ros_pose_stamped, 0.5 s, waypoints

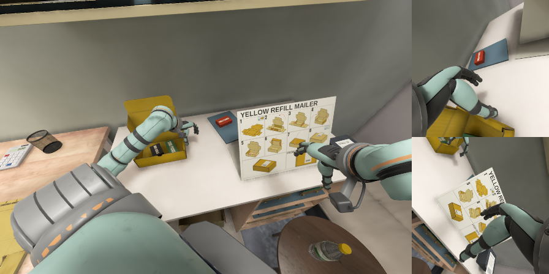R 394 -55 251, 21 -18 -96, 65 76 0, 81, tips 13 -10 103, 18 89 104, 3 89 105. L 396 373 107, 3 -14 -99, -100 -10 -2, 64, tips 12 -1 104, 18 -78 105, 3 -78 105. Base. Head 36 44. Camera 91 50 577, 54 42 -73, 59 -81 -4
right_pose: {position: {x: 0.3940, y: -0.0549, z: 0.2511}, orientation: {x: 0.340, y: 0.930, z: -0.049, w: 0.132}}
right_gripper: {position: 0.0806}
right_thumb: {thumb_x: 0.0126, thumb_y: -0.0102, thumb_z: 0.1034}
right_index: {index_x: 0.0182, index_y: 0.0889, index_z: 0.1039}
right_middle: {middle_x: 0.0032, middle_y: 0.0893, middle_z: 0.1051}
left_pose: {position: {x: 0.3957, y: 0.3726, z: 0.1074}, orientation: {x: 0.738, y: -0.671, z: 0.058, w: 0.040}}
left_gripper: {position: 0.0645}
left_thumb: {thumb_x: 0.0125, thumb_y: -0.0007, thumb_z: 0.1044}
left_index: {index_x: 0.0179, index_y: -0.0777, index_z: 0.1054}
left_middle: {middle_x: 0.0032, middle_y: -0.0779, middle_z: 0.1052}
base: {forward: 0.0000, left: 0.0000, turn_left: 0.000}
head: {pan: 0.628, tilt: 0.769}

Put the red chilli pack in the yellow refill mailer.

right_pose: {position: {x: 0.3946, y: -0.0552, z: 0.2511}, orientation: {x: 0.340, y: 0.930, z: -0.048, w: 0.132}}
right_gripper: {position: 0.0802}
right_thumb: {thumb_x: 0.0125, thumb_y: -0.0102, thumb_z: 0.1031}
right_middle: {middle_x: 0.0036, middle_y: 0.0897, middle_z: 0.1049}
left_pose: {position: {x: 0.5317, y: 0.3436, z: 0.0975}, orientation: {x: 0.889, y: -0.435, z: 0.132, w: 0.052}}
left_gripper: {position: 0.0659}
left_thumb: {thumb_x: 0.0124, thumb_y: -0.0001, thumb_z: 0.1044}
left_index: {index_x: 0.0179, index_y: -0.0787, index_z: 0.1054}
left_middle: {middle_x: 0.0032, middle_y: -0.0785, middle_z: 0.1052}
